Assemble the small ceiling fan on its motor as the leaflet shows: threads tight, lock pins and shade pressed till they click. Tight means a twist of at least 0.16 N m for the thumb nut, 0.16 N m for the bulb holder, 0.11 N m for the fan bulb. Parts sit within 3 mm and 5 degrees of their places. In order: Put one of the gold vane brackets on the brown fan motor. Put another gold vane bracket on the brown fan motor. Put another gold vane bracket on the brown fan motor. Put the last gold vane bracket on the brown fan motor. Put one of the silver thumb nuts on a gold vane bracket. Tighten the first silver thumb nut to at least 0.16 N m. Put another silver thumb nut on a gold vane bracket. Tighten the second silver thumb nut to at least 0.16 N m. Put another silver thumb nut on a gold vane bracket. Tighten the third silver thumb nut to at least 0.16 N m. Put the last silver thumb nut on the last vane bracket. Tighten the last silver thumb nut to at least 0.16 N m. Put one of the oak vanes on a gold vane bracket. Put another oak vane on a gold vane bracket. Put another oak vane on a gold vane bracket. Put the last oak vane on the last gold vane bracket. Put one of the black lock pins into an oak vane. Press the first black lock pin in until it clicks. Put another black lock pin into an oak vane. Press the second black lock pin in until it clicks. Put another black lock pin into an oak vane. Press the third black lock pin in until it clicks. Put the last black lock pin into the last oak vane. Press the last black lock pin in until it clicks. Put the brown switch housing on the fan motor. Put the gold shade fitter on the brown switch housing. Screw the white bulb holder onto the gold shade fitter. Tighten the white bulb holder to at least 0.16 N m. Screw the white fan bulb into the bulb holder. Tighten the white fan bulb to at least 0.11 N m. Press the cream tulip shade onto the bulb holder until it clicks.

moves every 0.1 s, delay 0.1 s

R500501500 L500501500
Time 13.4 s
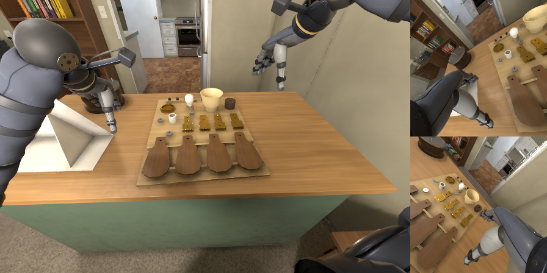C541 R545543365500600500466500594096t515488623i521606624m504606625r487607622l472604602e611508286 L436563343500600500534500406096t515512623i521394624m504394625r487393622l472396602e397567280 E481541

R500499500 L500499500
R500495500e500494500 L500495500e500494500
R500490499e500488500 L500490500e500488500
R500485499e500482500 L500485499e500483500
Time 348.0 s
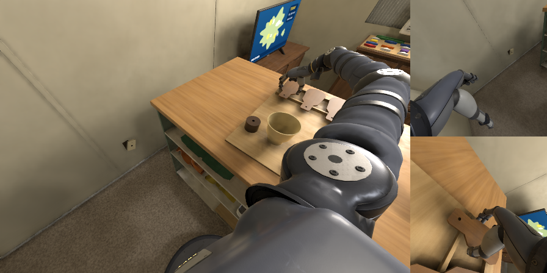C550 R606613423513598514426500567068t515505625i524587626m506589625r491540558l479539553e600554328 L384571240500600500565500424096t515512623i521394624m504394625r487393622l472396602e392548145 E460550

R500447500
R500443500
R500443500r499501499l500501499
R500443500
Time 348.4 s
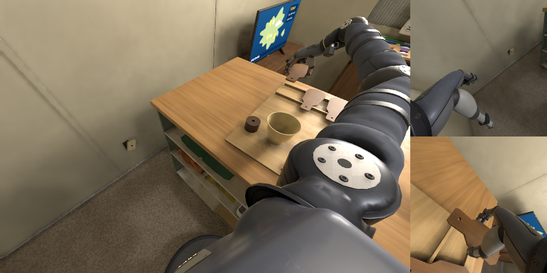C550 R606590423512598514426500567068t515505625i524587626m506589625r491541557l479540552e601551327 L384571240500600500565500424096t515512623i521394624m504394625r487393622l472396602e392548145 E460550

R500446500
R499455500r500502499l500501499
R499466500
R499482500
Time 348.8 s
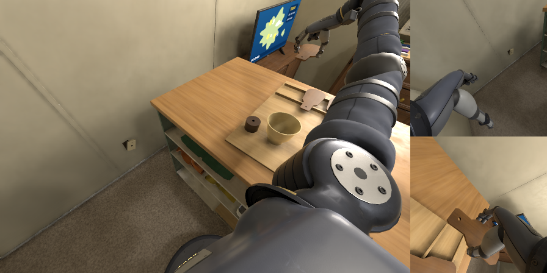C550 R606568423512598514426499567068t515505625i524587626m506589625r490542556l478541551e595548333 L384571240500600500565500424096t515512623i521394624m504394625r487393622l472396602e392548145 E460550

R499495500
hold
hold
hold
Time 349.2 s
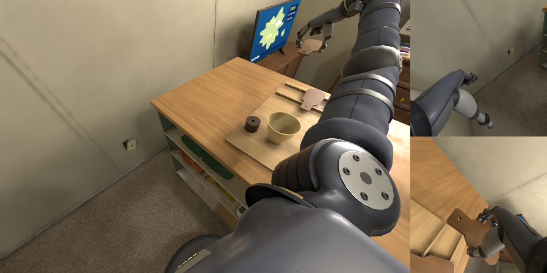C550 R606565423512598514426500567068t515505625i524587626m506589625r490543556l478542550e592545336 L384571240500600500565500424096t515512623i521394624m504394625r487393622l472396602e392548145 E460550

hold
R499500500
R499501500
R499501500
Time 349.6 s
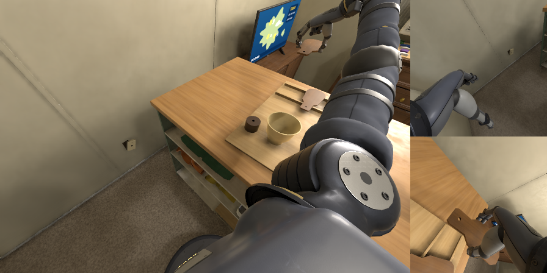C550 R606565423512598514425500567068t515505625i524587626m506589625r490543556l478542550e592545336 L384571240500600500565500424096t515512623i521394624m504394625r487393622l472396602e392548145 E460550

hold
hold
R500498500 L500499500
R500492500e501490499 L500493500e500492500
R500484500e503483498 L500484500e501482499
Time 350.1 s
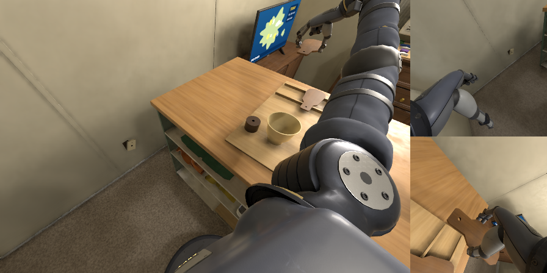C550 R605565423512598514425500567068t515505625i524587626m506589625r490543556l478542550e591544336 L384570240500600500565500424096t515512623i521394624m504394625r487393622l472396602e391548145 E460550

R500478499e501477499 L500478499e500475500
R500475499e499475501 L500476499e499477501
R500475500e498474501 L500476500e499478502
R499479500e500477500 L499478500e500477500
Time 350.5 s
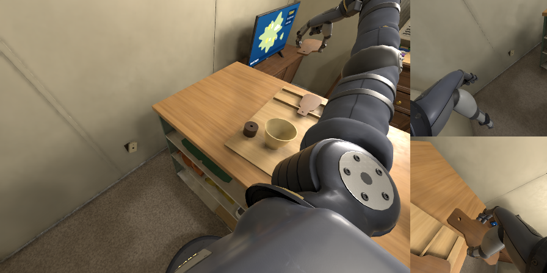C550 R605565423512598514426500567068t515505625i524587626m506589625r490543556l478542550e591545336 L384570240500600500565500424096t515512623i521394624m504394625r487393622l472396602e391548145 E460550

R500485500e502483498 L500485500e502479498
hold
hold
L499501500
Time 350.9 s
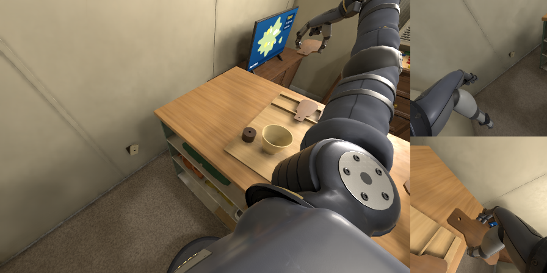C550 R605566424512598514426500567068t515505625i524587626m506589625r490543556l478542550e592545336 L384571241500600500565500424096t515512623i521394624m504394625r487393622l472396602e392548145 E460550

L499500500
hold
R500499499
L500503499
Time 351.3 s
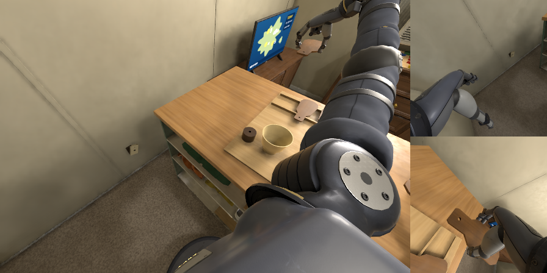C550 R605566423512598514426500567068t515505625i524587626m506589625r490543556l478542550e592545335 L384571240500600500565500424096t515512623i521394624m504394625r487393622l472396602e392548145 E460550

Re496501502 L500508500e500507500
Re492502504 L500513500e499514501
R499500500e489501505 L499516500e499517502
Re488498505 L499516500e499517501
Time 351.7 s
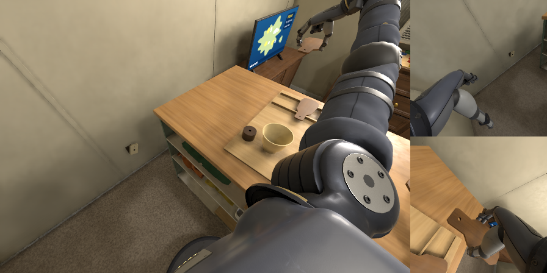C550 R606563423512598514426500567068t515505625i524587626m506589625r490543556l478542550e590542337 L384571240500600500565500424096t515512623i521394624m504394625r487393622l472396602e392548145 E460550

Re488495504 L500515500e499515501
R500501499e489493503 L500513499e500512500
Re492494501 L500509499e500508500
hold
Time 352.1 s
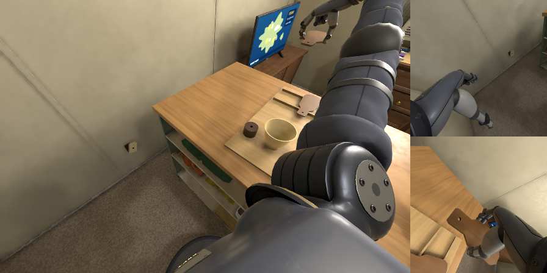C550 R605557423512598514425500567068t515505625i524587626m506589625r490543556l478542550e585535338 L384571240500600500565500424096t515512623i521394624m504394625r487393622l472396602e392548145 E460550

hold
hold
hold
L500501500 B500500499
B500500495
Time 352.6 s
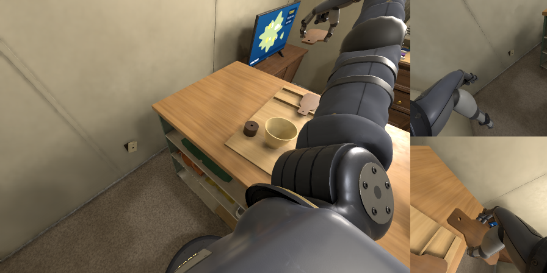C550 R605556423512598514425500567068t515505625i524587626m506589625r490543556l478542550e584533338 L384571240500600500565500424096t515512623i521394624m504394625r487393622l472396602e392548145 E460550

B500500487
B500500478
R502501499 B500500470
L501501501 B500500463
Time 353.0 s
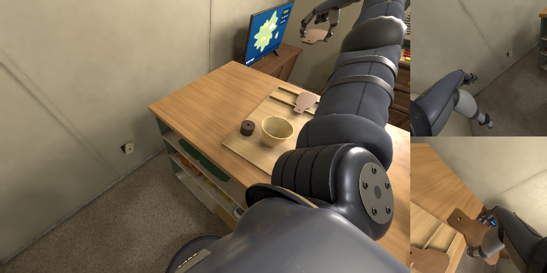C550 R605555423513598514425500567068t515505625i524587626m506589625r490543556l478542550e585533339 L384571240500600500565500424096t515512623i521394624m504394625r487393622l472396602e392548145 E460550

B500500456
B500500449
R501501500 B500500443
B500500438
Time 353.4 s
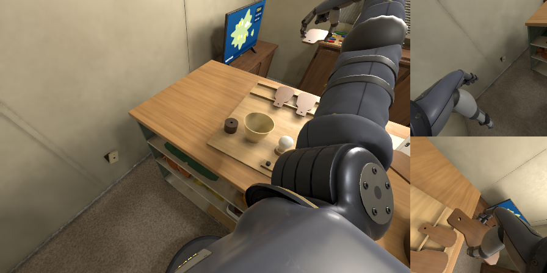C550 R606556423513598514426500567068t515505625i524587626m506589625r490543556l478542550e584533338 L384571241500600500565500424096t515512623i521394624m504394625r487393622l472396602e391548145 E460550

R501501499 B500500433
L500501500 B500500428
R501501499500501500500 B500500424
B500500422
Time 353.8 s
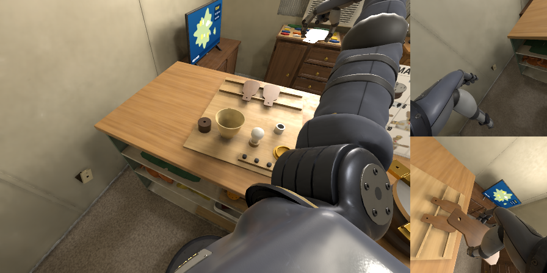C550 R606556423512598514425500567068t515505625i524587626m506589625r490543556l478542550e584532338 L384571241500600500565500424096t515512623i521394624m504394625r487393622l472396602e391548145 E460550

B500500419
L500501500 B500500417
R500500499 B500500416
B500500417
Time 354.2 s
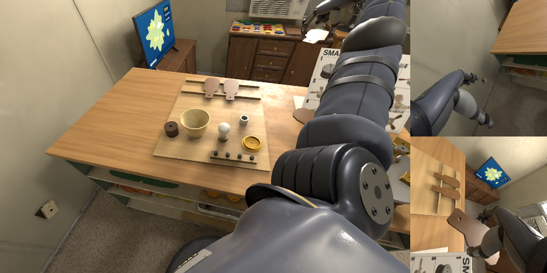C550 R606556423513598514426500567068t515505625i524587626m506589625r490543556l478542550e585533338 L384571241500600500565500424096t515512623i521394624m504394625r487393622l472396602e391548146 E460550

B500500417
B500500419
B500500421
B500500424
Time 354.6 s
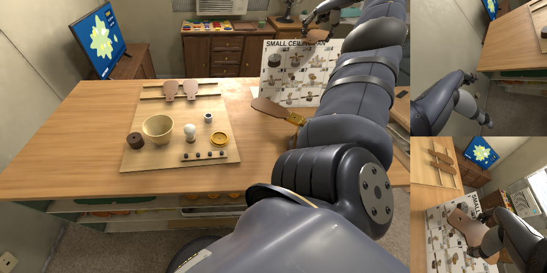C550 R606556423512598514426500567068t515505625i524587626m506589625r490543556l478542550e585533338 L384571241500600500565500424096t515512623i521394624m504394625r487393622l472396602e391548146 E460550

B500500427
R499500500 B500500432
L500501499 B500500438
B500500443
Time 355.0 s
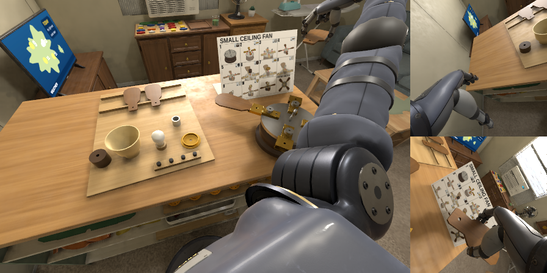C550 R606556423512598514426500567068t515505625i524587626m506589625r490543556l478542550e585533338 L384571241500600500565500424096t515512623i521394624m504394625r487393622l472396602e391549146 E460550

B500500449
R499501500 B500500456
B500500463
R498500500 B500500470
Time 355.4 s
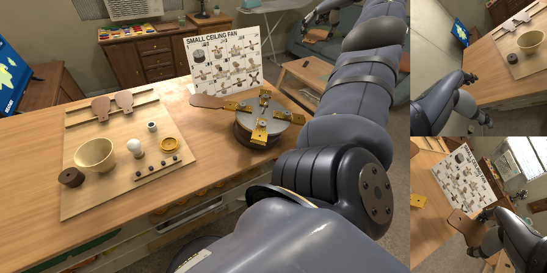C550 R606556423512598514426500567068t515505625i524587626m506589625r490543556l478542550e584533338 L384571241500600500565500424096t515512623i521394624m504394625r487393622l472396602e391548146 E460550

L499501499 B500500477
B500500486
R498501500 L500501498 B500500494
hold
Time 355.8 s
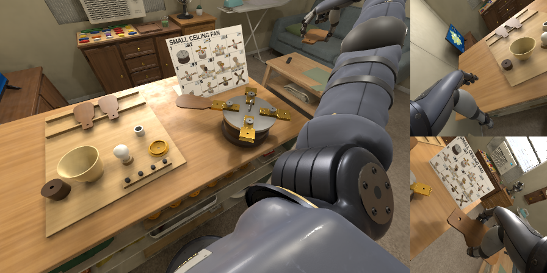C550 R606556423512598514426500567068t515505625i524587626m506589625r490543556l478542550e584533338 L384571241500600500565500424096t515512623i521394624m504394625r487393622l472396602e391548145 E460550

hold
R500500499500499500500
hold
hold
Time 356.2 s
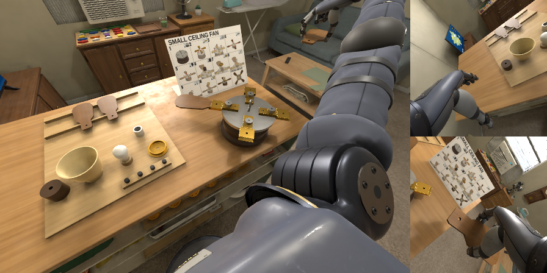C550 R605556423512598514426500567068t515505625i524587626m506589625r490543556l478542550e584533339 L384571240500600500565500424096t515512623i521394624m504394625r487393622l472396602e392548145 E460550

R500502500
hold
hold
hold
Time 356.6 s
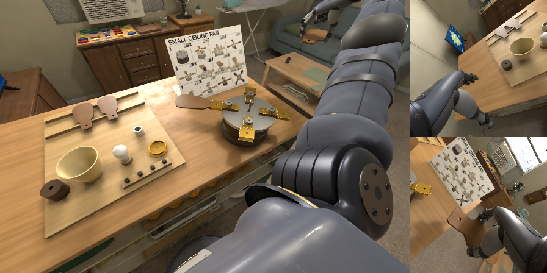C550 R605556423512598514426500567068t515505625i524587626m506589625r490543556l478542550e584532339 L384571240500600500565500424096t515512623i521394624m504394625r487393622l472396602e392548145 E460550

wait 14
Rt501532496i498484499m501484498
hold
hold
R488505502500496500500
R475510505501492500500
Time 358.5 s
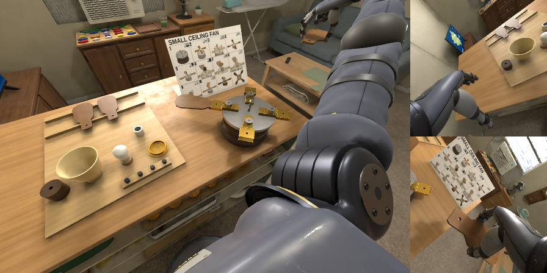C550 R605556424512598514425500566068t515505625i523587626m507589625r490543556l478542550e583532339 L384571240500600500565500424096t515512623i521394624m504394625r487393622l472396602e392548145 E460550

R465522508501489499500
R458534509500487500500
R455540508500486500500
R455541508501486501500
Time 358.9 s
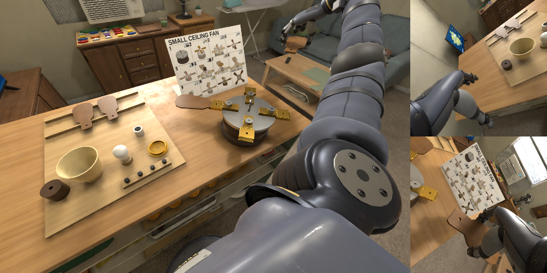C550 R589566427511598516415501552068t515505625i523587626m507589625r490543556l478542550e587545339 L384571240500600500565500424096t515512623i521394624m504394625r487393622l472396602e392548145 E460550

R456542508501486501500e498515501
R457542508501486501500e493512506
R458544509501486501500e488512508
R461543509501487501500
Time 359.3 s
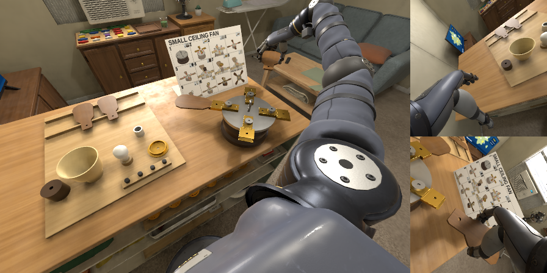C550 R570584431508598519406501534068t515505625i523587626m507589625r490543556l478542550e586552340 L384571240500600500565500424096t515512623i521394624m504394625r487393622l472396602e392548145 E460550

R472535506501491500500
R483526503501495500500
R492516501
R496508500501499501500
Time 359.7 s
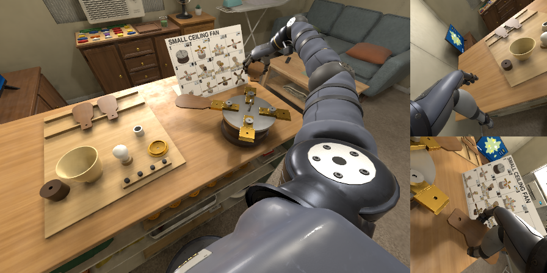C550 R560598433505598521403500522068t515505625i523587626m507589625r490543556l478542550e581557343 L384570240500600500565500424096t515512623i521394624m504394625r487393622l472396602e392548145 E460550

R498504500500499500500t503532496m499483498
hold
hold
hold
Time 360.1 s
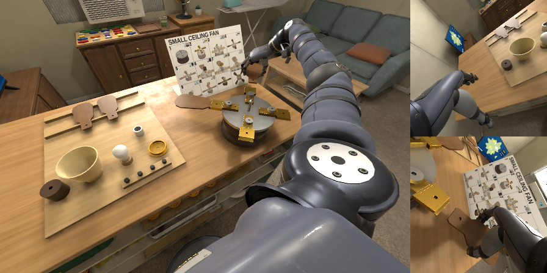C550 R559599433505598521402500522068t516505625i523587626m507589626r490543556l478542550e580558344 L384570240500600500565500424096t515512623i521394624m504394625r487393622l472396602e392548145 E460550

hold
hold
hold
R501500499
hold
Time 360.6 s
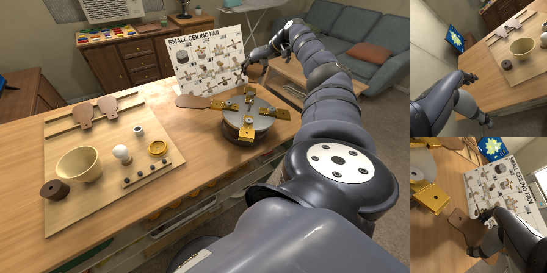C550 R559599433505598521402500522068t516505625i523587626m507589626r490543556l478542550e580558344 L384570240500600500565500424096t515512623i521394624m504394625r487393622l472396602e392548145 E460550

hold
hold
hold
R495504493501499500500t500532496i499484499m500484497
R490508487501498499500
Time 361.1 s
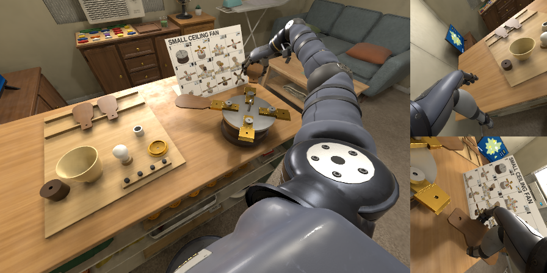C550 R559599433505598521402500522068t516505625i523587626m507589626r490543556l478542550e580558343 L384570240500600500565500424096t515512623i521394624m504394625r487393622l472396602e392548145 E460550

R492509487
R495508492501499500500
R497505496
hold
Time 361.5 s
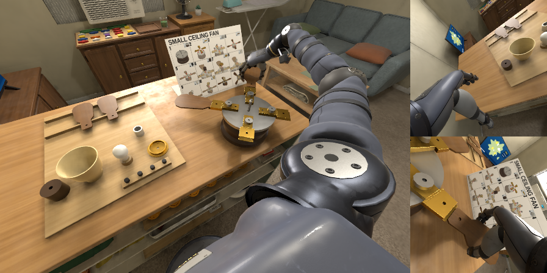C550 R556602429506597523402501519068t515505625i523587626m507589626r490543556l478542550e587558339 L384570240500600500565500424096t515512623i521394624m504394625r487393622l472396602e391548145 E460550

hold
hold
hold
R499501496500501500500
R497501492
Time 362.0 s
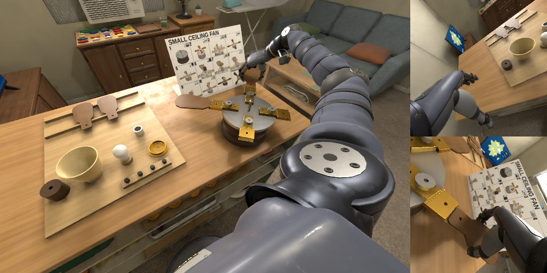C550 R556602428505597523402501519068t515505625i523587626m507589626r490543556l478542550e588558339 L384570240500600500565500424096t515512623i521394624m504394625r487393622l472396602e392548145 E460550

R497500487500501500500
R496500484
R497500483
R497500484
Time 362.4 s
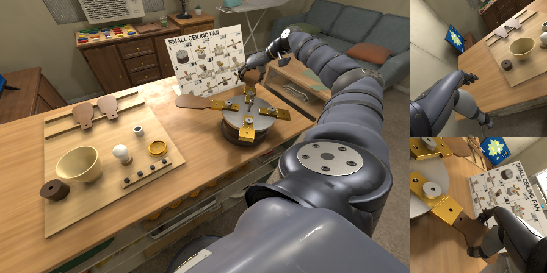C550 R554602423506597523402501521068t515505625i523587626m507589626r490543556l478542550e593557334 L384570240500600500565500424096t515512623i521394624m504394625r487393622l472396602e392548145 E460550

R497500486
R498501488
R499501493
hold
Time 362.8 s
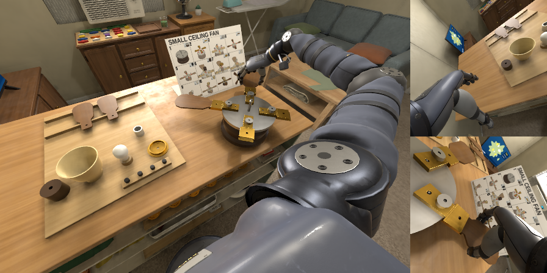C550 R553602417506597523402501521068t515505625i523587626m507589626r490543556l478542550e599554330 L384570240500600500565500424096t515512623i521394624m504394625r487393622l472396602e392548145 E460550

R500501499
Rt503532496i500484499m499484497
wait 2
Rt501516500i499492500m500492499
Rt499500500i499500500m501500500
Rt500499500i500502500m500501500
Rt500498500i500503500m500503500
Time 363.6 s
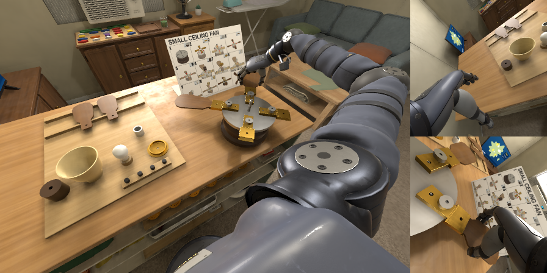C550 R553602417506597523402501521070t514504625i523588626m506590625r490543556l478542550e599553329 L384570240500600500565500424096t515512623i521394624m504394625r487393622l472396602e392548145 E460550

Rt500497500i500503500m500504500
R500501500t500493500i500508500m500508500r500499502l500499501
Rt501494500m500506500r500497503l500499503
Ri500505500r500498506l501498506
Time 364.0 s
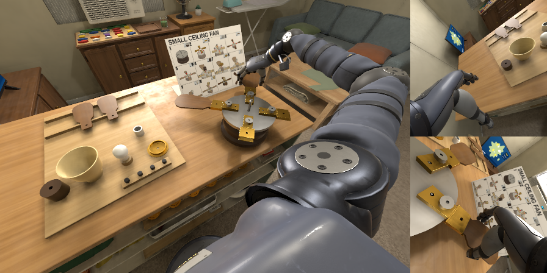C550 R553602417506597523402501521080t514499625i523593626m506595626r490543556l478541551e599553330 L384570240500600500565500424096t515512623i521394624m504394625r487393622l472396602e392548145 E460550

Rr500499504
Rl500500502
R500495500r500500502l500500502
R500485500
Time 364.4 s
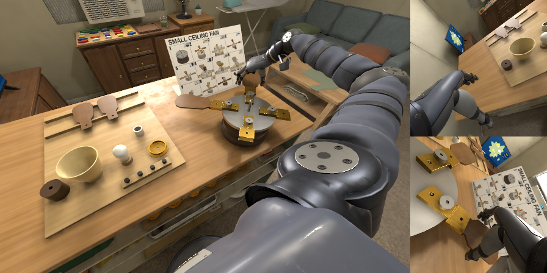C550 R553602417506597523402501521088t515495624i523598626m506598626r490541561l478539556e599553330 L384570240500600500565500424096t515512623i521394624m504394625r487393622l472396602e392548145 E460550

R500478500r500500502
R500476500r500500502l500500502
R500483500r500500502
R500492500r500500502
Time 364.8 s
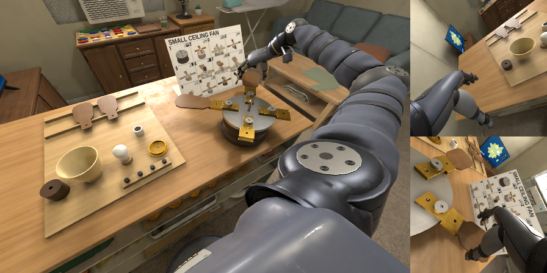C550 R553594417506597523402501521088t515495624i523598626m506598626r490540564l478539558e599553330 L384570240500600500565500424096t515512623i521394624m504394625r487393622l472396602e392548145 E460550

Rl501500501
hold
hold
B500500503
B500500510
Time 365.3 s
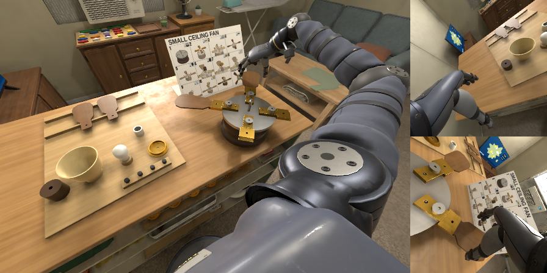C550 R553591417506597523402501521088t515495624i523598626m506598626r490541566l479539560e598553330 L384570240500600500565500424096t515512623i521394624m504394625r487393622l472396602e392548145 E460550

B500500522
R498501500 B500500534
L499501498 B500500544
B500500553
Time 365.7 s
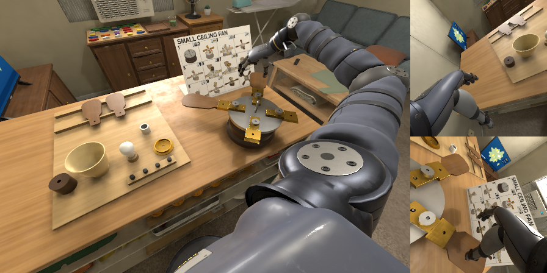C550 R553591417505597523402501521088t515495624i523598626m506598626r490541566l479539560e598553330 L384570240500600500565500424096t515512623i521394624m504394625r487393622l472396602e391548145 E460550

R499500499 B500500561
B500500568
R499501500 B500500573
B500500577
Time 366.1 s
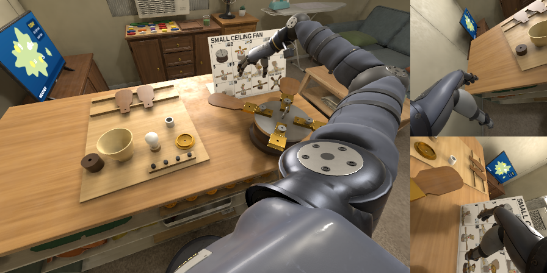C550 R552591417505597523402501521088t515495624i523598626m506598626r490541566l479539560e598553330 L384570240500600500565500424096t515512623i521394624m504394625r487393622l472396602e392548145 E460550

R499501500 B500500578
L500501499 B500500578
B500500577
B500500574
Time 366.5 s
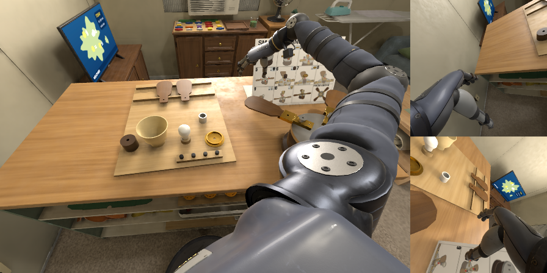C550 R552591417506597523402501521088t515495624i523598626m506598626r490541566l479539560e598553330 L384570240500600500565500424096t515512623i521394624m504394625r487393622l472396602e392548145 E460550

B500500568
B500500562
B500500554
R501501500 B500500545
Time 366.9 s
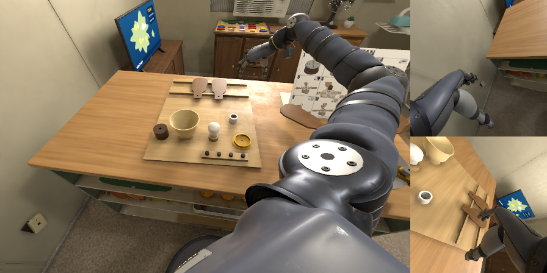C550 R552591417506597523402501521088t515495624i523598626m506598626r490541566l479539560e598553330 L384570240500600500565500424096t515512623i521394624m504394625r487393622l472396602e392548145 E460550

R502501499 B500500534
L501501501 B500500523
R502501500 B500500511
R502501500 L500501502
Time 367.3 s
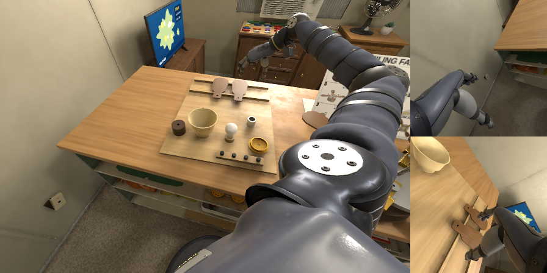C550 R552591417506597523402501521088t515495624i523598626m506598626r490541566l479539560e599553330 L384570240500600500565500424096t515512623i521394624m504394625r487393622l472396602e392548145 E460550

L500501501
hold
hold
R499503501
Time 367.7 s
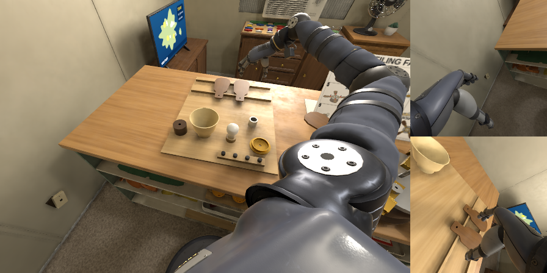C550 R553591417506597523402501521088t515495624i523598626m506598626r490541566l479539560e599553330 L384570240500600500565500424096t515512623i521394624m504394625r487393622l472396602e392548145 E460550

R497514510499500500500
R494528521498500501500
R492544530498501501500
R491552533498501501500
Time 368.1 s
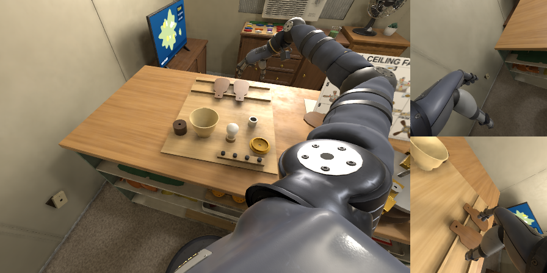C550 R551597421505598521402500521088t515495624i523598626m506598626r490541566l479539560e594556334 L384570240500600500565500424096t515512623i521394624m504394625r487393622l472396602e392548145 E460550

R492548527
R494537518499501500500
R497520509
R499507503
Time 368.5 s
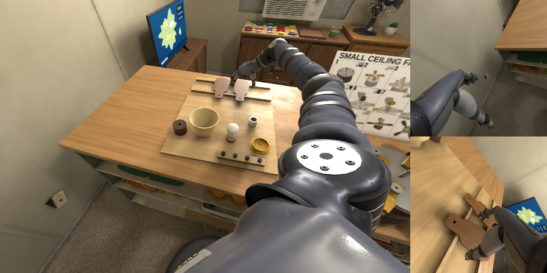C550 R548617432504598518402500522088t515495624i523598626m506598626r490541566l479539560e578565343 L384570240500600500565500424096t515512623i521394624m504394625r487393622l472396602e392548145 E460550

hold
hold
hold
hold
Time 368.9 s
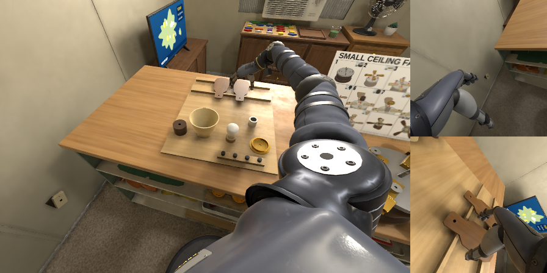C550 R548618433504598518403500522088t515495624i523598626m506598626r490541566l479539560e576566344 L384570240500600500565500424096t515512623i521394624m504394625r487393622l472396602e392548145 E460550

hold
hold
hold
R499501500
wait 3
